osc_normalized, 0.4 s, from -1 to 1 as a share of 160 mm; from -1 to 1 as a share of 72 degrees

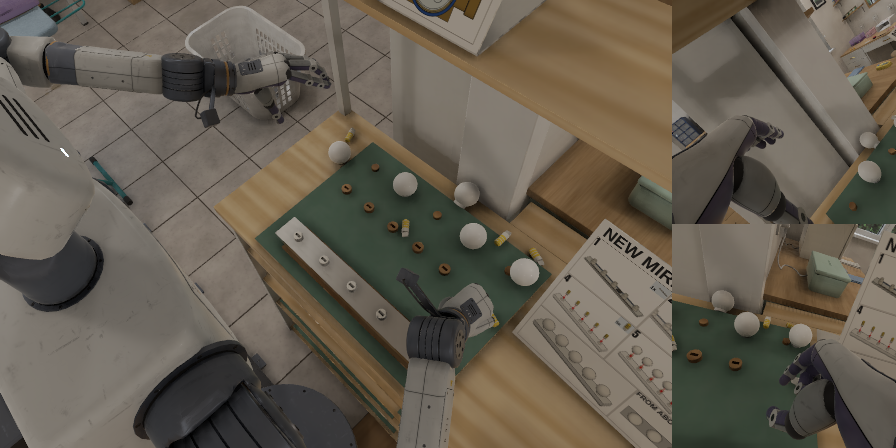R 468 -173 96, 9 35 -93, 98 -22 2, 16, tips 15 25 125, 15 70 126, 6 43 75, -10 40 66, -21 39 59. L 505 258 304, 45 -23 -86, -77 38 -51, 96, tips 15 12 123, 21 -106 124, 4 -106 125, -13 -107 122, -28 -104 102. Base. Camera 135 -373 1022, 27 45 -85, 74 -67 -12

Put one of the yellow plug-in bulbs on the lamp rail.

[0.231, -0.424, -0.074, 0.111, -0.021, -0.067, 0.72, 0.001, 0.020, 0.000, 0.001, 0.003, 0.001, 0.001, 0.008, 0.000, 0.000, 0.000, 0.000, 0.005, 0.000, -0.001, 0.000, 0.000, 0.000, 0.000, 0.000, 0.000, -1.00, 0.000, 0.000, 0.000, 0.000, 0.000, 0.000, 0.000, 0.000, 0.000, 0.000, 0.000, 0.000, 0.000, 0.000, 0.000, 0.000, 0.000, 0.000]
